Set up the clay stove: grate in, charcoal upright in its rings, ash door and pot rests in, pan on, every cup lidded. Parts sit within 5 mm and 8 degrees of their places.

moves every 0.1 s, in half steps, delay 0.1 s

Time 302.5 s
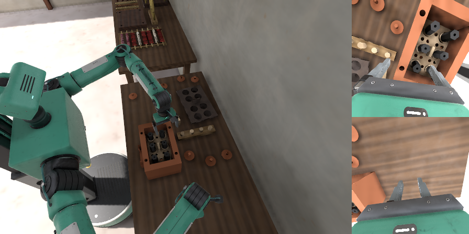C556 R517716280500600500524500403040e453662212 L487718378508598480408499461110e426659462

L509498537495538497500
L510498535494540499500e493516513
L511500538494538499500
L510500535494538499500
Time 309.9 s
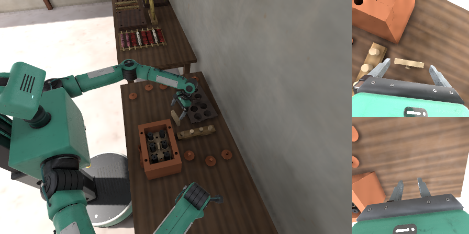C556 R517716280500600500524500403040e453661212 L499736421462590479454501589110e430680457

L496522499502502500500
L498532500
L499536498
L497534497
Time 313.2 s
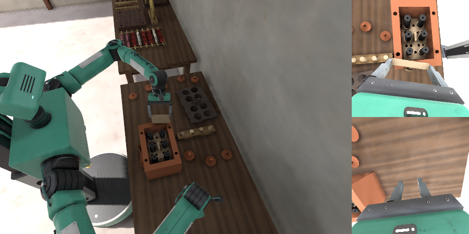C556 R517716280500600500524500403040e453661212 L477705391502590457400500495099e411663480

L471496468498462501500
L470496470500460500500
L470496470500460500500
L471496468500462500500
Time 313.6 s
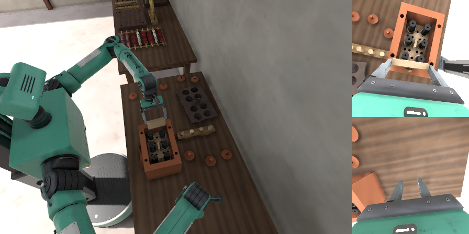C556 R517716280500600500524500403040e453662212 L471705384514590459406500466099e409658482

L471496468500462500500
L470498470500462500500e506464485
L470496470498462500500e507460481
L470496470498462501500
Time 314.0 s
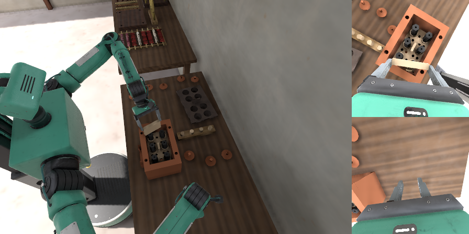C556 R517716280500600500524500403040e453662212 L466705377526590465419500441099e409652479

L468496470500460502500
L468498470500460500500
L470498470500460500500
L470496472500462500500
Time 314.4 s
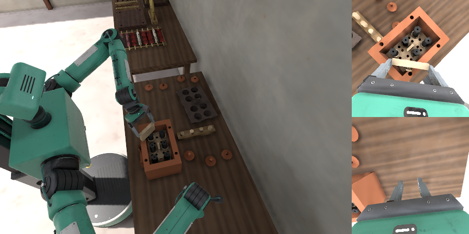C556 R517716280500600500524500403040e453661212 L459705370535590474440500420099e412643473

L468496471500462500500
L468498471498462500500
L468500471498460500500e527468443
L468502471500460502500e527466434
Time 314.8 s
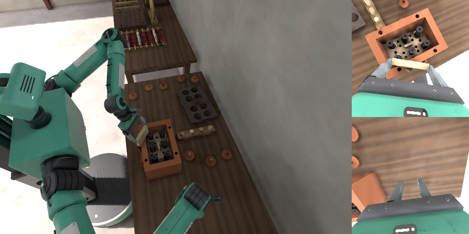C556 R517716280500600500524500403040e453661212 L453705364541590485465500406099e418637463

L468508471500460502500
L468518471500462500500
L466532471500462500500
L466548471500462500500
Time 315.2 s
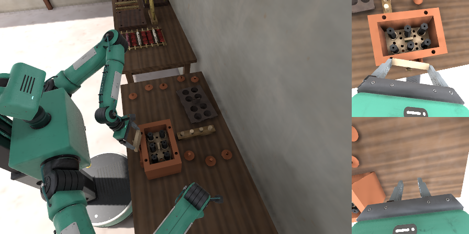C556 R517716280500600500524500403040e453661212 L447709357543590497494500400099e424631449

L469570474500464502500
L480594472493470504500
L509588482489482503500e534558471
L520552501493488502500e515534489
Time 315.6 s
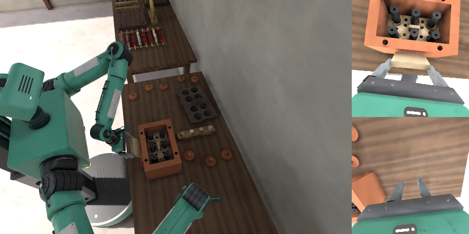C556 R517716280500600500524500403040e453661212 L442723352543590510519501402100e433634431

L517522506498494500500
L520510509
L519506507
L515502506
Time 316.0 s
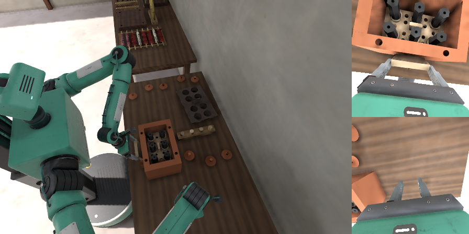C556 R517716280500600500524500403040e453661212 L446729352541591510524500403100e435640430

hold
L507498504
hold
hold
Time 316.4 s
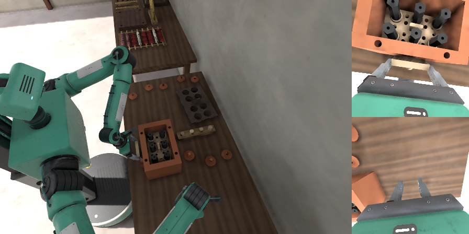C556 R517716280500600500524500403040e453661212 L447729352540591510524500403099e435640431

hold
L509500504495500505500
L513504505488500516500
L515506508485500519500
L513506507486500515500
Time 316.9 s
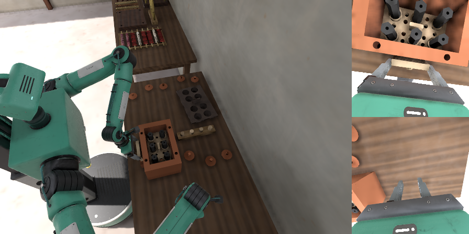C556 R517716280500600500524500403040e453661212 L448730353534594506524497403100e435643435

L509506506488502505500
L507506506490500498500
L505510505
L505514505
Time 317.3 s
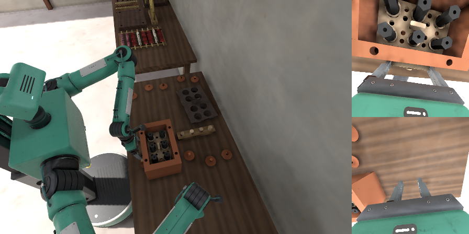C556 R517716280500600500524500403040e453661212 L449732353527596497524490404100e434648443

L504512507
L503506511
L504504509502500500500
L505508505506500501500
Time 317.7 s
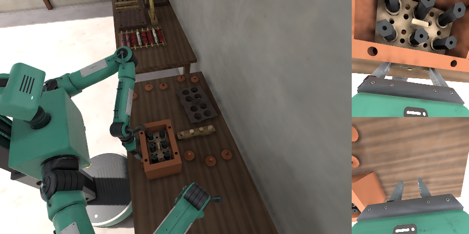C556 R517716280500600500524500403040e453661212 L449734354527596496524489404099e434650444

L506510499509500504500
L507512498513500507500e512496462
L505508497509500504500
hold
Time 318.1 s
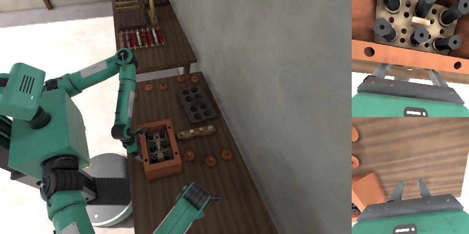C556 R517716280500600500524500403040e453661212 L449736354523597501525495403100e435650440

hold
hold
L503506503502500499500
L502514500504500499500
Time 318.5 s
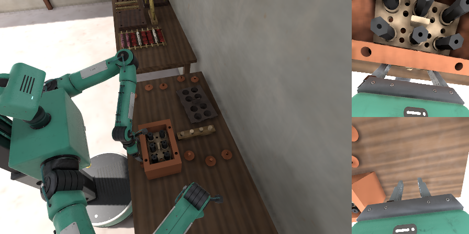C556 R517716280500600500524500403040e453661212 L449737353523597503525497403099e436649438

L500524500505500497500
L500526500504500493500
L498522501502500492500
L498516501501500494500
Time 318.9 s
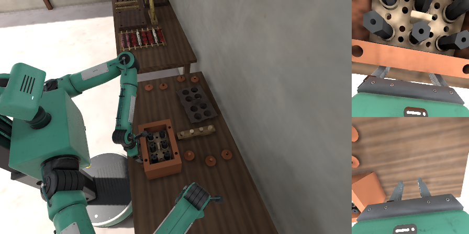C556 R517716280500600500524500403040e453662212 L450742353525597506525499403100e437651435

L498510501
L500504502
hold
L500500502500500498511
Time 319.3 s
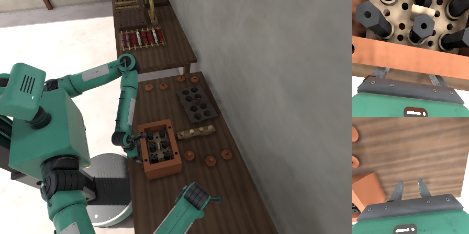C556 R517716280500600500524500403040e453661212 L449745353527596506525499403099e438653434

hold
hold
hold
L496498501
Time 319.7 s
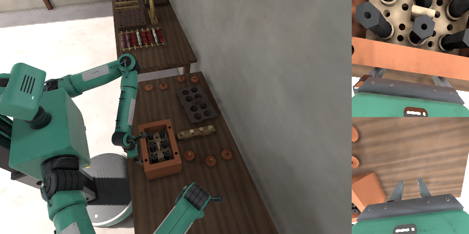C556 R517716280500600500524500403040e453662212 L450745353528596507525499403110e438653434

L490492500
L482482498
L475462494500500502500
L471444493499500504500e491466502
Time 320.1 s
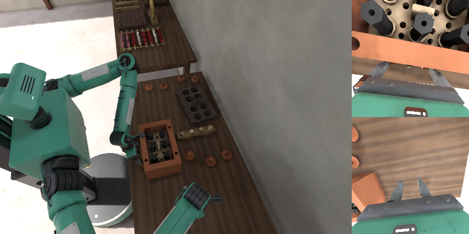C556 R517716280500600500524500403040e453662212 L447741352527596506525499403110e437651434

L479426495498500508500e485458511
L488414499497500514500
L494416501496500516500
L496424501497500514500
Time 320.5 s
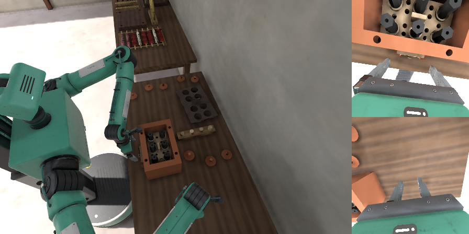C556 R517716280500600500524500403040e453661212 L444726352520598505525499403110e435644436

L496446501500500508500
L496466499499500504500
L496484499500500502500
hold
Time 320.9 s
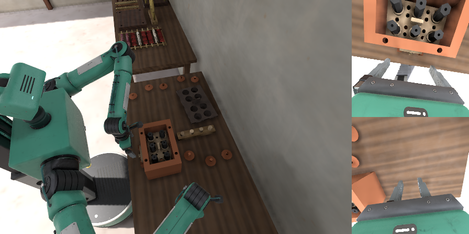C556 R517716280500600500524500403040e453661212 L443716352515599504525500403110e432640440

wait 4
L498500501
hold
L498500501
hold
hold
B501500499
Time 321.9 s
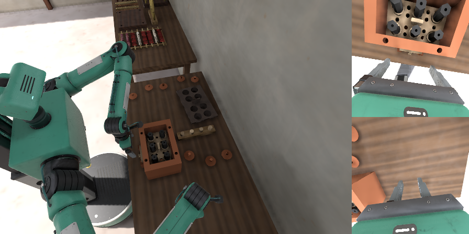C556 R517716280500600500524500403040e453661212 L443716352514599504525500403110e432640440

B508499493
B521498481
B535496469
L506502501500500502500 B544495462
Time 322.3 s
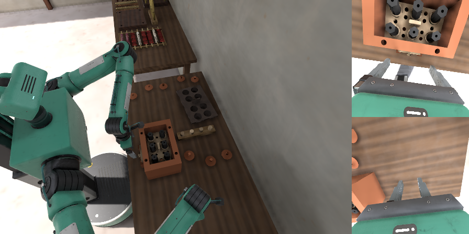C556 R518715277500600500521500402040e453661211 L446716350515599503522500402110e438640439

B546495461
B541495464
B531496472
B517498485
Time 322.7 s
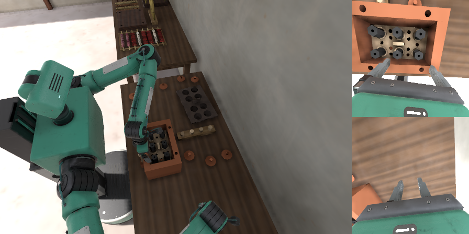C556 R530717264499600500510500401040e456661206 L467716345514599502511500401110e467640434

hold
hold
hold
hold
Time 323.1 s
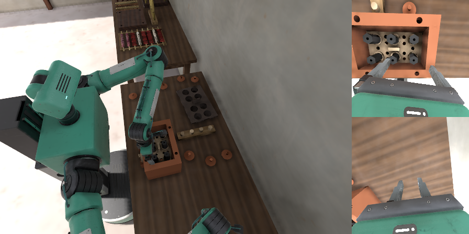C556 R530716261500600500507500400040e456662204 L469716343515599501508500400110e473640432

hold
hold
hold
L498498504500500500460
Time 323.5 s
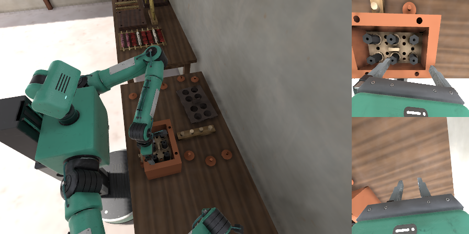C556 R531716261500600500507500400040e456661204 L470716343514599501509500400110e473640432

L505500510500496502460
L516500523500490506460
L533500545497482510472
L547502562497476514500
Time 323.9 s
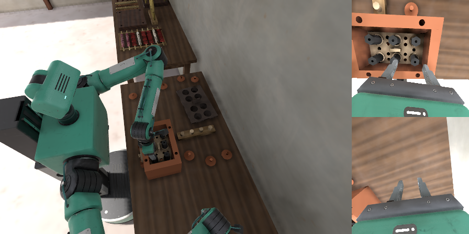C556 R531716261500600500507500400040e456661204 L472716345512599502512500401060e473641435

L558504573497472516500
L562504577495468518500
L562502579495468518500
L562502579495468516500e477524564
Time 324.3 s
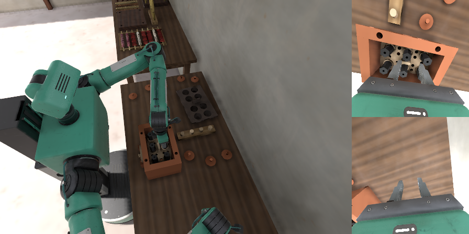C556 R531716261500600500507500400040e456661204 L484717360500600500532500405048e470647451

L564502577493468515500e475522560
L564502575491468515500
L564504575491468515500
L560508573491468513500
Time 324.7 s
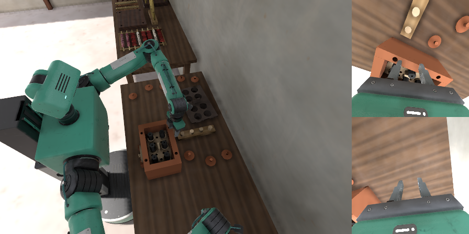C556 R531716261500600500507500400040e456662204 L498718376488599493554500416048e464653464

L548522558491474509500
L531538539494484506500
L515556519498492504500e504532502
L504564506e504530500
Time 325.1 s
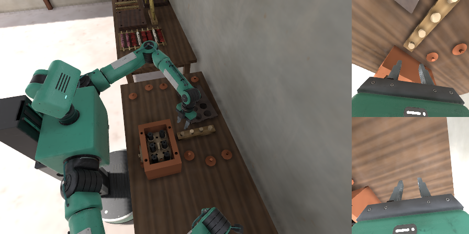C556 R531716261500600500507500400040e456662204 L509724389482597483569500428048e462662471

L498562502500500498500e506530496
L496554502
L498538500
L498524500
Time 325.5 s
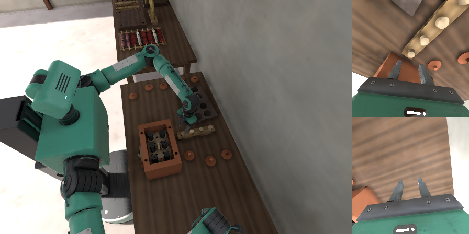C556 R531716261500600500507500400040e456662204 L509736389482597483569500428048e462666471

L498512500
L498506502
L498502502
hold
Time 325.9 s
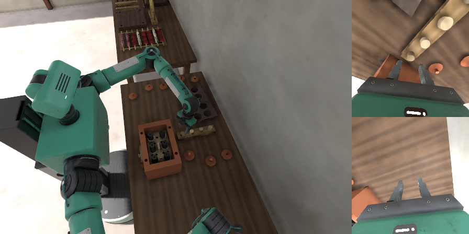C556 R531716261500600500507500400040e456662204 L510740389482597483569500428048e463668471

hold
L498510502
L498522502
L498536500
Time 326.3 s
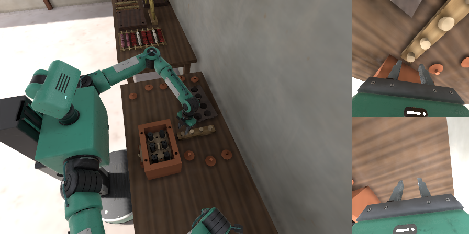C556 R531716261500600500507500400040e456662204 L509742389482597483569500428048e463669471

L498544500
L498540502
L498530502e504512494
L498514502
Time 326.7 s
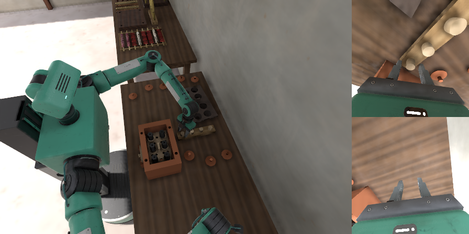C556 R531716261500600500507500400040e456662204 L510750389482597483569500428048e463674470

hold
hold
L498498500498500502465
hold
L498498502500500500500
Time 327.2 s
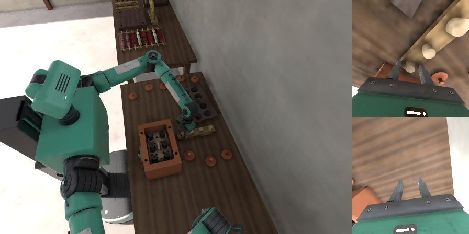C556 R531716261500600500507500400040e456662204 L510752389482597483569500428047e464674470

hold
hold
hold
L498492500
L498478500
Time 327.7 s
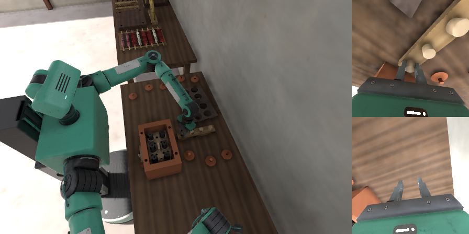C556 R531716261500600500507500400040e456662204 L510752389482597483569500428024e464674470

L498458500
L496436500
L489418491500502500500
L478404478500506500500e500452494
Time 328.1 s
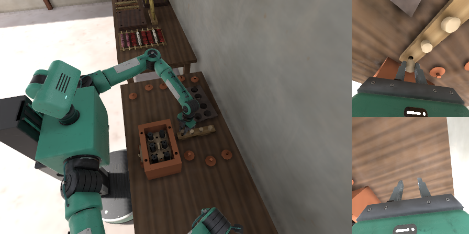C556 R531716261500600500507500400040e456662204 L509743389482597483569500428024e463670471

L470398470500510500500e501444490
L469396465500510500500e501442486
L461406459500512502500
L448422446500516502500
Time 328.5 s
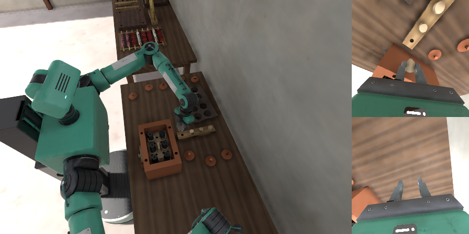C556 R531716261500600500507500400040e456662204 L504722383481597484565500424024e463659469

L435446431500518500500
L428468422498520500500
L426482420498522500500e524484448
L426486420500524500500e527484440
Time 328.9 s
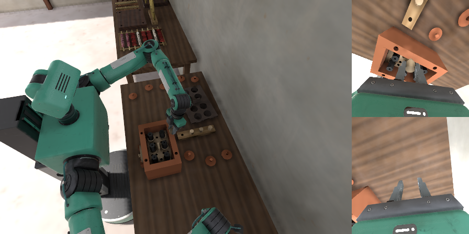C556 R531716261500600500507500400040e456662204 L490710367479597487553500415024e467651459

L424486418500524500500e527486434
L422486418498522500500e526488430
L424486420498522502500e524488426
L428486422498522500500
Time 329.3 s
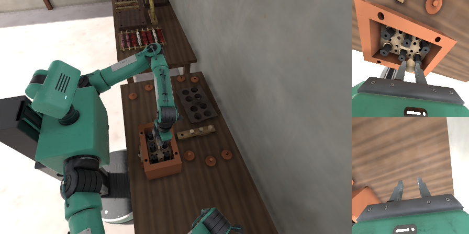C556 R531716261500600500507500400040e456662204 L476708351477597490539500408024e471648448

L439494433500518500500
L454508452500514500500
L470516472
L485520489498504500500
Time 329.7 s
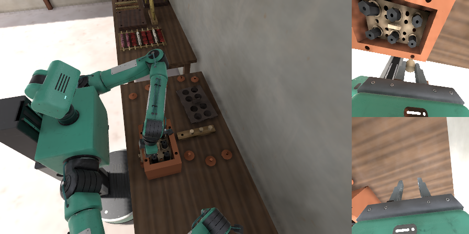C556 R531716261500600500507500400040e456661204 L462708336476597494525500403024e475647432

L494516498
L496512500
L496506502
L498502502
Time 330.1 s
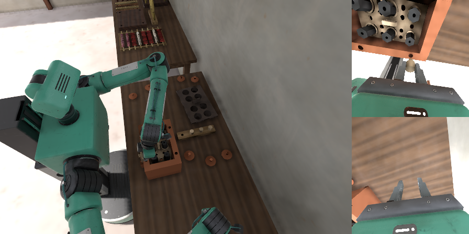C556 R531716261500600500507500400040e456661204 L461711335476597494524500403024e476649431

hold
hold
hold
L498504502
L496510502
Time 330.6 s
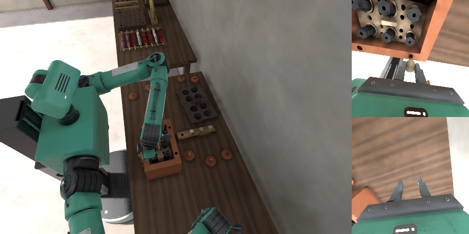C556 R531716261500600500507500400040e456661204 L461711335476597494524500403024e476649431

L496512502
L496512502
L498512500
L498514500
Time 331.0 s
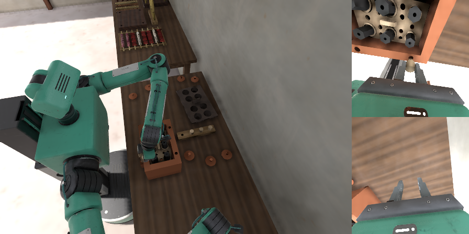C556 R531716261500600500507500400040e456661204 L461714335476597494524500403024e476650431

L498516502
L496518502
L498516502
L498512502
